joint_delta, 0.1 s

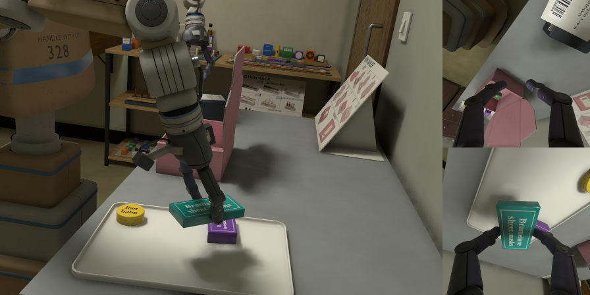R joints 112 44 -122 57 -61 29 -18, 548 -434 878, 27 21 -94, -61 79 0, 52, tips 0 -34 146, 0 35 146. L joints 133 54 -115 121 -64 21 26, 383 257 951, 17 -31 -94, 72 69 -9, 33, tips 0 25 146, 0 -25 147. Torso joints 406. Base. Camera 640 -1088 1212, -11 94 -33, 98 15 10

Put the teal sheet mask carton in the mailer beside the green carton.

R530541554692465426551485t500511498i500484497 L500499500499500500500501t500500500i500500500 B500500500
